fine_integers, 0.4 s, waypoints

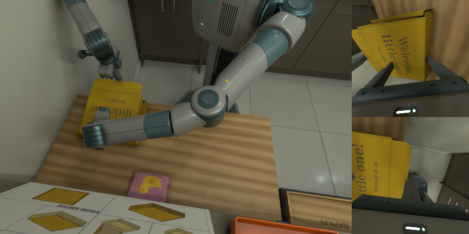R 483 -260 128, -19 -12 -97, -83 -50 23, 0. L 677 -147 91, -29 -54 -79, 71 43 -55, 121. Base. Camera 814 342 835, -41 -33 -85, -63 77 1
48315,-26017,12759,25567,-14384,-1617,0,67659,-14710,9118,-13262,-26400,10083,12076,0,0,0

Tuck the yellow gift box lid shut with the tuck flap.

48277,-26024,12725,25574,-14386,-1629,0,67483,-14784,10124,-13428,-26568,9842,12042,8,-5,-2
